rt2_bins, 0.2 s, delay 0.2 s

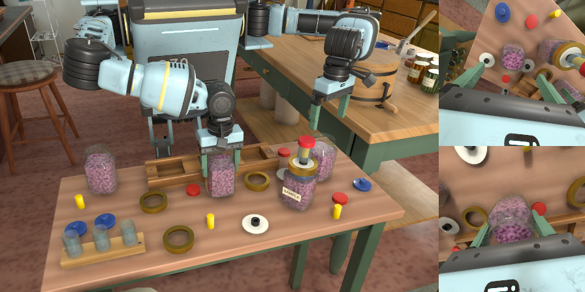R 461 5 82, 0 0 -100, 0 -100 0, 76. L 458 314 191, 1 0 -100, 35 -94 1, 110. Base. Camera 1166 -198 627, -81 23 -54, 27 96 0

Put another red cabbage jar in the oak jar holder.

0 112 129 139 128 128 128 109 128 128 128 128 128 128 0 128 128 128
